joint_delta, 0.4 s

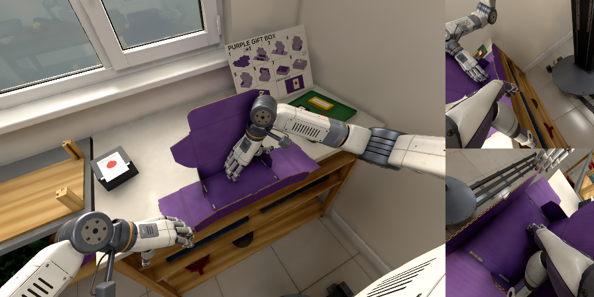R joints 48 18 -51 88 56 -91 -47, 534 -65 880, 12 -35 -93, -7 93 -36, 96, tips 15 -36 106, 21 130 107, 4 131 108, -13 131 104, -31 125 83. L joints 59 76 -81 114 106 -55 -66, 389 277 893, 0 5 -100, 1 100 5, 96, tips 15 12 123, 21 -105 124, 4 -106 125, -12 -107 122, -28 -104 102. Torso joints 735. Base. Camera 157 180 1440, 65 -24 -72, -43 -90 -9

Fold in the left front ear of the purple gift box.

R503491483476488495495500t499504503i500500500m502503501r501501500l500500500 L481525493544482526514500t500500500i500500500m500500500r500500500l500499500 T499 B500500500
